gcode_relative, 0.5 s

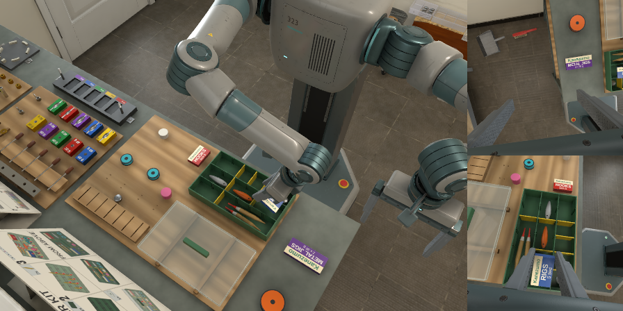R 487 91 103, -1 -44 -90, -100 0 1, 41. L 493 423 258, 0 0 -100, 0 -100 0, 128. Base. Camera 975 352 1053, -46 -34 -82, -57 82 -1

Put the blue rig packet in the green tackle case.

T1 G91 G1 X0.8 Y0.0 Z-1.4 A0.0 B0.0 C0.0 S36.0
T2 G91 G1 X0.0 Y-0.3 Z0.2
